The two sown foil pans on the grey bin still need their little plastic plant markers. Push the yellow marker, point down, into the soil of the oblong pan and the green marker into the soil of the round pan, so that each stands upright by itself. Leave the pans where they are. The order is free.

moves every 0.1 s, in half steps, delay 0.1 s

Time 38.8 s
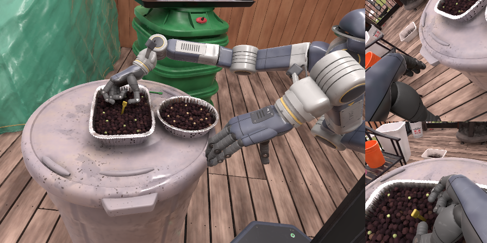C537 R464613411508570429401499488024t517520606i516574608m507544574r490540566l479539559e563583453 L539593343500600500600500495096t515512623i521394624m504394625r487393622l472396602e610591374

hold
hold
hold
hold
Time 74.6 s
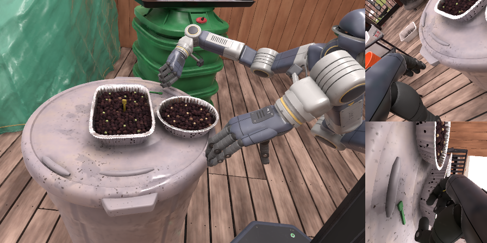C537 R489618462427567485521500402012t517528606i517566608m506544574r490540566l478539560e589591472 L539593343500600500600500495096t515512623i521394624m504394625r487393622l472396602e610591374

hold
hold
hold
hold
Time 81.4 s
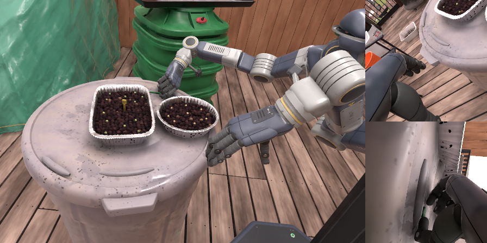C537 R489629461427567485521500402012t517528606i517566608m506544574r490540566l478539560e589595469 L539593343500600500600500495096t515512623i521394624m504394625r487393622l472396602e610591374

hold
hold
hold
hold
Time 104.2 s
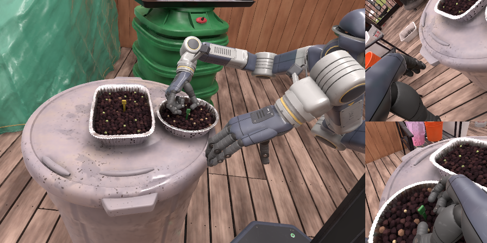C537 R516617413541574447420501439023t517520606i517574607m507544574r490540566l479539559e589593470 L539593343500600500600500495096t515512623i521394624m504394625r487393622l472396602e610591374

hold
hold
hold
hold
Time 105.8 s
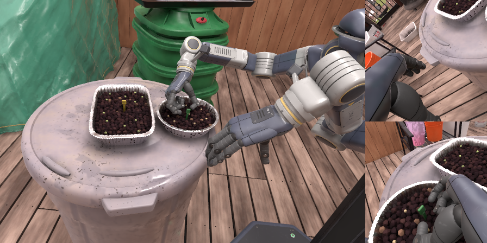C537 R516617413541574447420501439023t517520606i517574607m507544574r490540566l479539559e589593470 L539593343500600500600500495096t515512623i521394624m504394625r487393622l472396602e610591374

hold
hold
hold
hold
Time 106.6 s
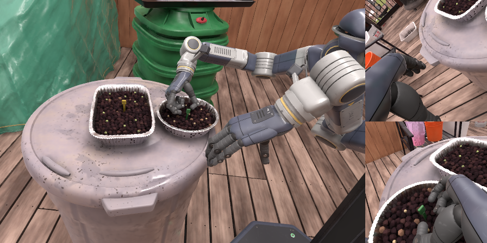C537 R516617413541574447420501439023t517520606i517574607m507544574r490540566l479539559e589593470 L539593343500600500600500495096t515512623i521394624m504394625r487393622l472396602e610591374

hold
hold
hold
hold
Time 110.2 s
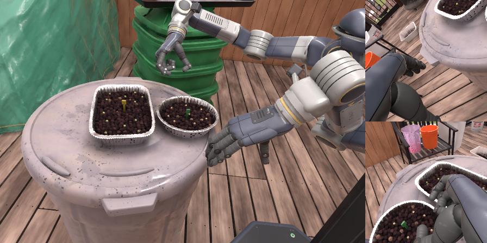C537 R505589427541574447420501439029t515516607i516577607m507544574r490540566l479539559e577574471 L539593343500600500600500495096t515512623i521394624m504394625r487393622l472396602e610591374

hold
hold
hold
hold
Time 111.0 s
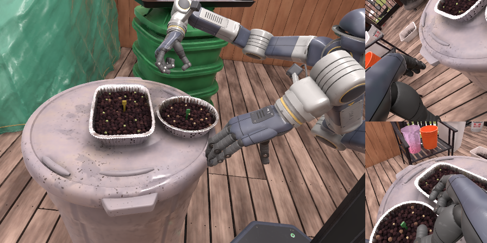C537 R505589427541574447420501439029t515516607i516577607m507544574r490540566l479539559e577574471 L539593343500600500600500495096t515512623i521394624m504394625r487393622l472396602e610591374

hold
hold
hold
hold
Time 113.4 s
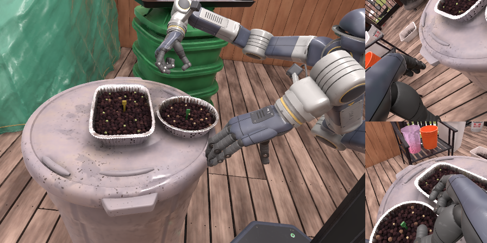C537 R505589427541574447420501439029t515516607i516577607m507544574r490540566l479539559e577574471 L539593343500600500600500495096t515512623i521394624m504394625r487393622l472396602e610591374

hold
hold
hold
hold
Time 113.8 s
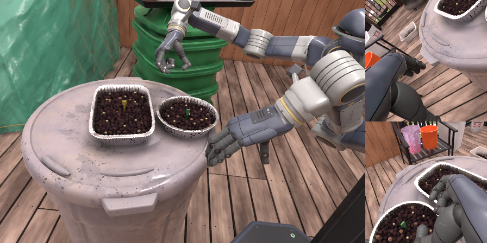C537 R505589427541574447420501439029t515516607i516577607m507544574r490540566l479539559e577574471 L539593343500600500600500495096t515512623i521394624m504394625r487393622l472396602e610591374

hold
hold
hold
hold
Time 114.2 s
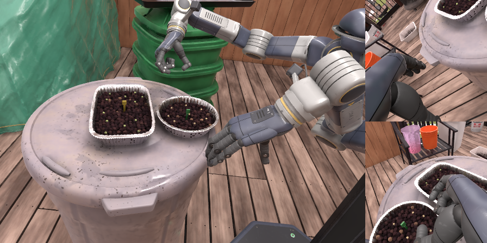C537 R505589427541574447420501439029t515516607i516577607m507544574r490540566l479539559e577574471 L539593343500600500600500495096t515512623i521394624m504394625r487393622l472396602e610591374

hold
hold
hold
hold
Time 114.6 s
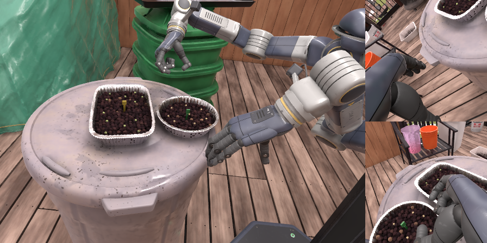C537 R505589427541574447420501439029t515516607i516577607m507544574r490540566l479539559e577574471 L539593343500600500600500495096t515512623i521394624m504394625r487393622l472396602e610591374

hold
hold
hold
hold
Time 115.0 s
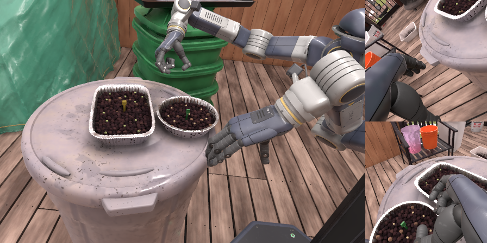C537 R505589427541574447420501439029t515516607i516577607m507544574r490540566l479539559e577574471 L539593343500600500600500495096t515512623i521394624m504394625r487393622l472396602e610591374

hold
hold
hold
hold
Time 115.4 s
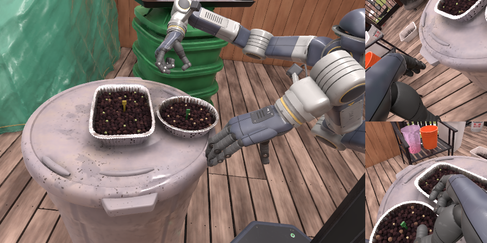C537 R505589427541574447420501439029t515516607i516577607m507544574r490540566l479539559e577574471 L539593343500600500600500495096t515512623i521394624m504394625r487393622l472396602e610591374

hold
hold
hold
hold
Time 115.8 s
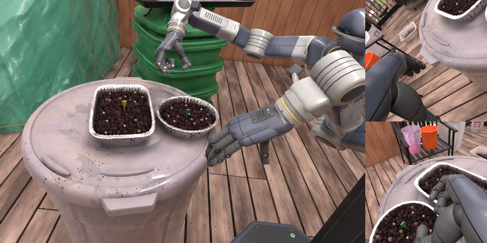C537 R505589427541574447420501439029t515516607i516577607m507544574r490540566l479539559e577574471 L539593343500600500600500495096t515512623i521394624m504394625r487393622l472396602e610591374

hold
hold
hold
hold
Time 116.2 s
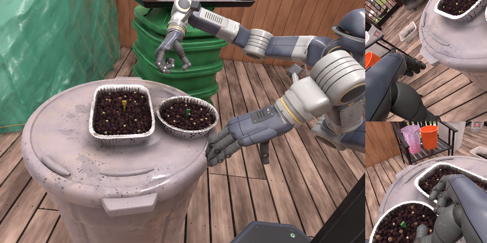C537 R505589427541574447420501439029t515516607i516577607m507544574r490540566l479539559e577574471 L539593343500600500600500495096t515512623i521394624m504394625r487393622l472396602e610591374

hold
hold
hold
hold
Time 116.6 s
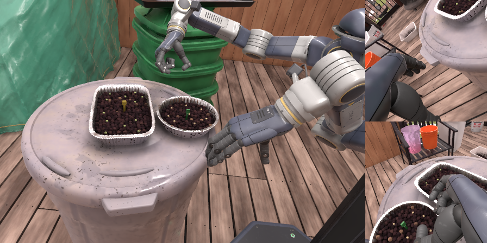C537 R505589427541574447420501439029t515516607i516577607m507544574r490540566l479539559e577574471 L539593343500600500600500495096t515512623i521394624m504394625r487393622l472396602e610591374

hold
hold
hold
hold
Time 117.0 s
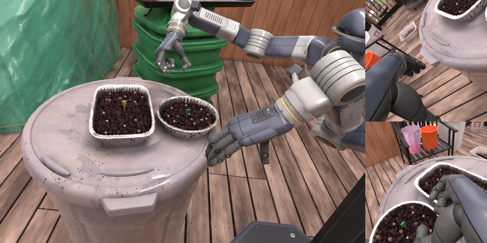C537 R505589427541574447420501439029t515516607i516577607m507544574r490540566l479539559e577574471 L539593343500600500600500495096t515512623i521394624m504394625r487393622l472396602e610591374

hold
hold
hold
hold
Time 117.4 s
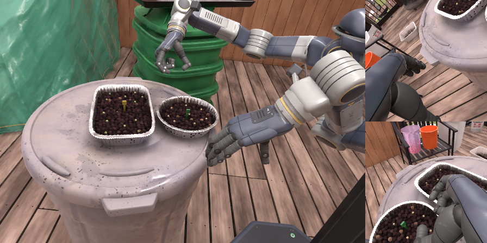C537 R505589427541574447420501439029t515516607i516577607m507544574r490540566l479539559e577574471 L539593343500600500600500495096t515512623i521394624m504394625r487393622l472396602e610591374

hold
hold
hold
hold
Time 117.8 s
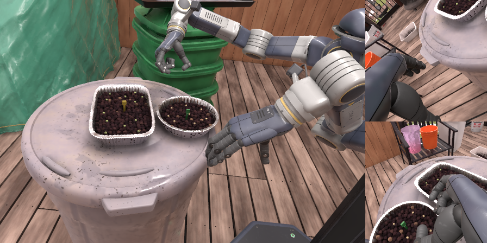C537 R505589427541574447420501439029t515516607i516577607m507544574r490540566l479539559e577574471 L539593343500600500600500495096t515512623i521394624m504394625r487393622l472396602e610591374

hold
hold
hold
hold
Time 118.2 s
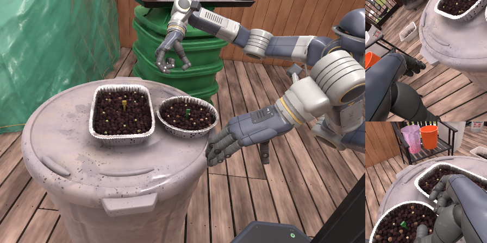C537 R505589427541574447420501439029t515516607i516577607m507544574r490540566l479539559e577574471 L539593343500600500600500495096t515512623i521394624m504394625r487393622l472396602e610591374

hold
hold
hold
hold
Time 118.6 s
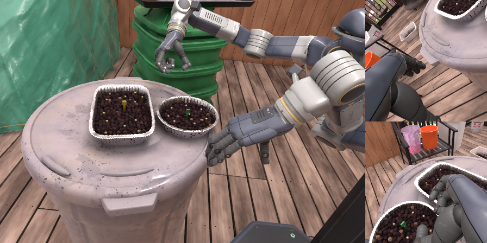C537 R505589427541574447420501439029t515516607i516577607m507544574r490540566l479539559e577574471 L539593343500600500600500495096t515512623i521394624m504394625r487393622l472396602e610591374

hold
hold
hold
hold
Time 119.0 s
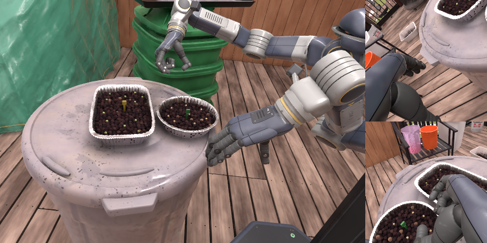C537 R505589427541574447420501439029t515516607i516577607m507544574r490540566l479539559e577574471 L539593343500600500600500495096t515512623i521394624m504394625r487393622l472396602e610591374

hold
hold
hold
hold
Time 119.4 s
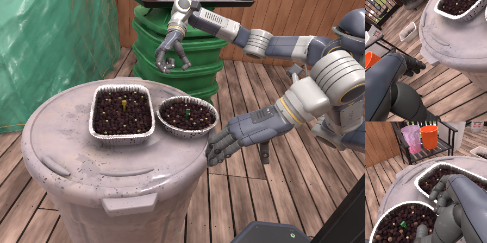C537 R505589427541574447420501439029t515516607i516577607m507544574r490540566l479539559e577574471 L539593343500600500600500495096t515512623i521394624m504394625r487393622l472396602e610591374

hold
hold
hold
hold
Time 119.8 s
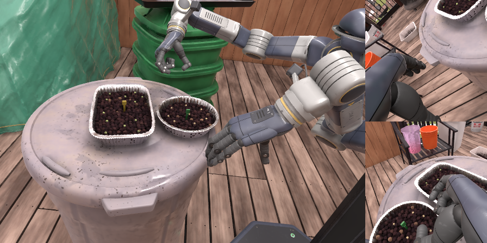C537 R505589427541574447420501439029t515516607i516577607m507544574r490540566l479539559e577574471 L539593343500600500600500495096t515512623i521394624m504394625r487393622l472396602e610591374

hold
hold
hold
hold
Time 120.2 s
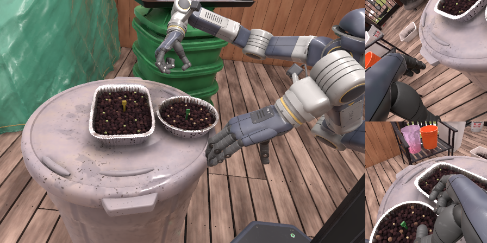C537 R505589427541574447420501439029t515516607i516577607m507544574r490540566l479539559e577574471 L539593343500600500600500495096t515512623i521394624m504394625r487393622l472396602e610591374

hold
hold
hold
hold
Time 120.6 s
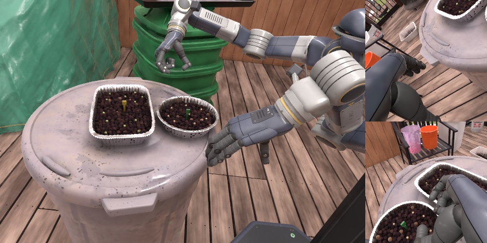C537 R505589427541574447420501439029t515516607i516577607m507544574r490540566l479539559e577574471 L539593343500600500600500495096t515512623i521394624m504394625r487393622l472396602e610591374

hold
hold
hold
hold
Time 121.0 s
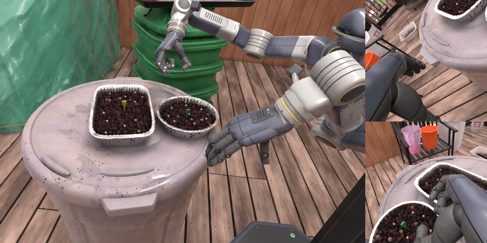C537 R505589427541574447420501439029t515516607i516577607m507544574r490540566l479539559e577574471 L539593343500600500600500495096t515512623i521394624m504394625r487393622l472396602e610591374

hold
hold
hold
hold
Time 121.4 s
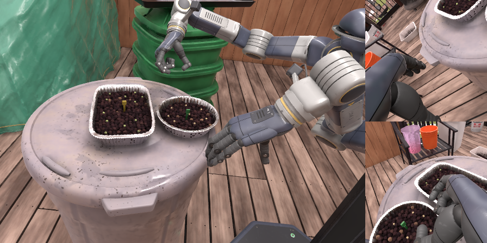C537 R505589427541574447420501439029t515516607i516577607m507544574r490540566l479539559e577574471 L539593343500600500600500495096t515512623i521394624m504394625r487393622l472396602e610591374

hold
hold
hold
hold
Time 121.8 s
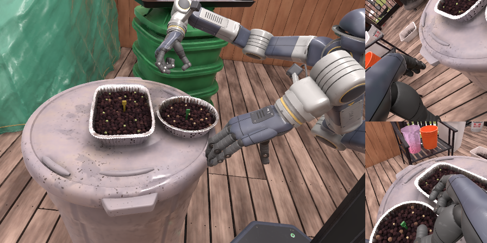C537 R505589427541574447420501439029t515516607i516577607m507544574r490540566l479539559e577574471 L539593343500600500600500495096t515512623i521394624m504394625r487393622l472396602e610591374

hold
hold
hold
hold
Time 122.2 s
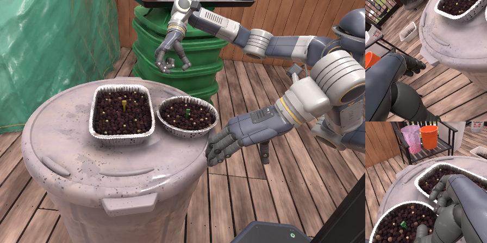C537 R505589427541574447420501439029t515516607i516577607m507544574r490540566l479539559e577574471 L539593343500600500600500495096t515512623i521394624m504394625r487393622l472396602e610591374

hold
hold
hold
hold
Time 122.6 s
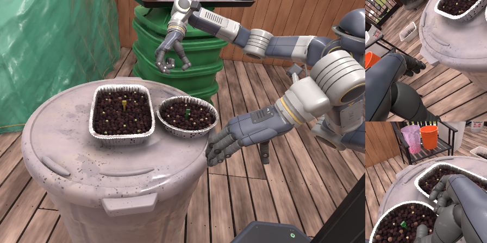C537 R505589427541574447420501439029t515516607i516577607m507544574r490540566l479539559e577574471 L539593343500600500600500495096t515512623i521394624m504394625r487393622l472396602e610591374

hold
hold
hold
hold
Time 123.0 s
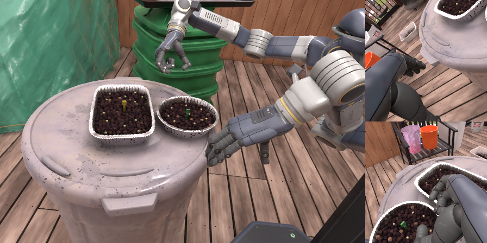C537 R505589427541574447420501439029t515516607i516577607m507544574r490540566l479539559e577574471 L539593343500600500600500495096t515512623i521394624m504394625r487393622l472396602e610591374

hold
hold
hold
hold
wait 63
done
